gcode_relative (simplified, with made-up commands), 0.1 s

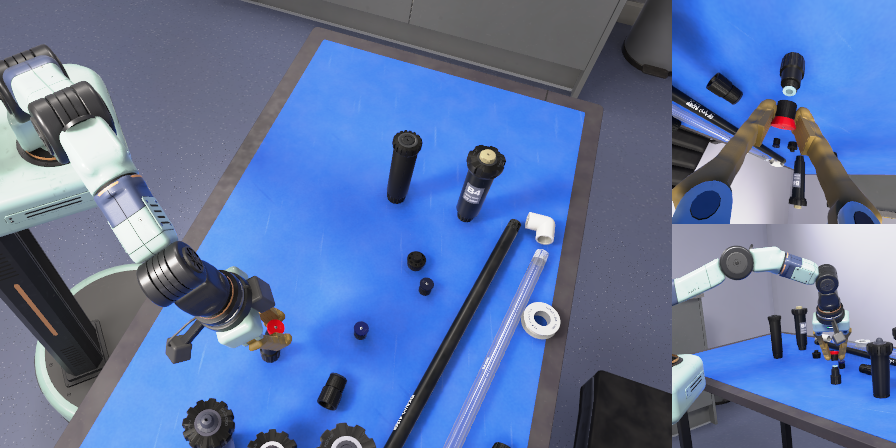R 249 -396 78, 45 -5 -89, 11 99 0, 18. Camera 149 -726 828, 27 50 -82, 91 -42 5

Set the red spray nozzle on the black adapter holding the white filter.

G91 G1 X0.0 Y0.0 Z0.0 A0.0 B0.0 C0.0 S0.0
